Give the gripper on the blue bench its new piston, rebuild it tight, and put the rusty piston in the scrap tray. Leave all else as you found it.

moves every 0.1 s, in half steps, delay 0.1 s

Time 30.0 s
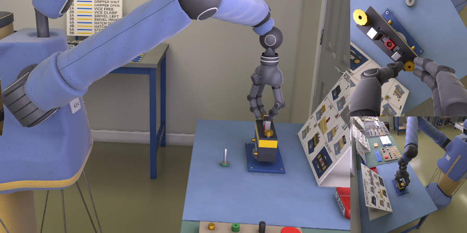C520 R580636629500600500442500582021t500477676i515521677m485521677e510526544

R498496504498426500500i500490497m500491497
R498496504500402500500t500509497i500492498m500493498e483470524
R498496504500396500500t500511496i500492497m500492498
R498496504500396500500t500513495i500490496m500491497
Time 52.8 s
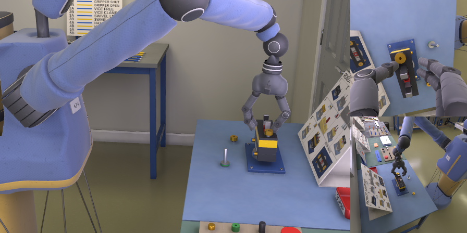C520 R573635598493600502407493537043t500468676i515533678m485533678e501524520

R495498440t500501500e483502460
R461498442t500496500e469498443
R441496475t500495500e472498451
R441496511t500497500e485500476
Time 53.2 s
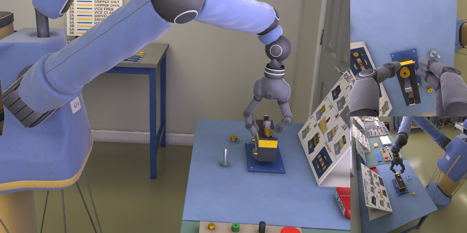C520 R568635588494600503407493537044t500467676i515533678m485533678e495524510

R469496526
R502498522
R524498513
R528498513t500498501
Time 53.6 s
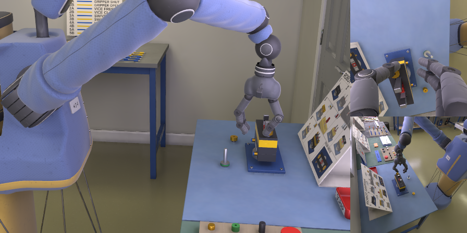C520 R566635591494600502408493538042t500468675i515533678m485533678e496523511

R525498521
R518498532t500498501
R508498537
R500496536t500507500
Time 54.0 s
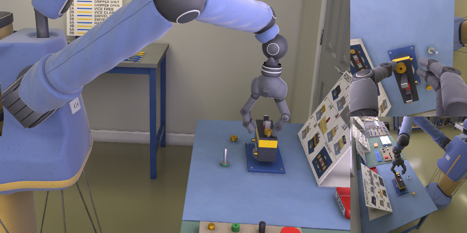C520 R571635595493600502408493538053t500457678i515533678m485533678e499524516

R502496532t500510499
R511496525t500512498
R521498494t500512498e509504511
R524498461t500508498e499504490
